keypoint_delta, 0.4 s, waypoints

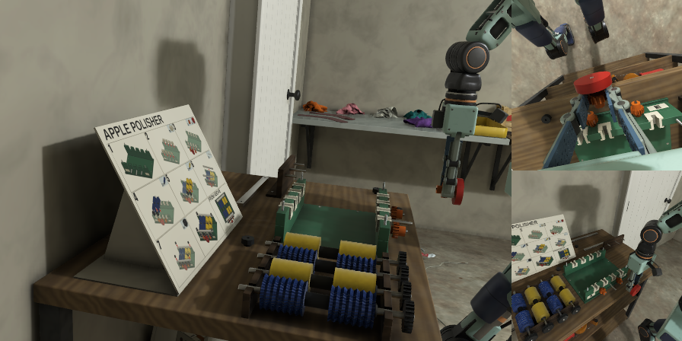R 448 262 1074, 1 100 0, -23 0 -97, 29. Base. Camera 400, 2 23 97, 100 -7 0

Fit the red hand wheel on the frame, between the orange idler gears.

R463581490495500491499499508 B500500500
